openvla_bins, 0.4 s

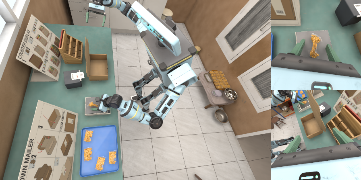R -306 -513 1006, -20 96 19, -98 -18 -11, 110. L -291 103 949, -81 15 57, 19 -85 49, 72. Base. Camera 987, 18 -46 -87

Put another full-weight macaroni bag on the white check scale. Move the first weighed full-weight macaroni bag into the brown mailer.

128 128 128 128 128 128 255 134 114 102 128 128 128 167 128 128 128
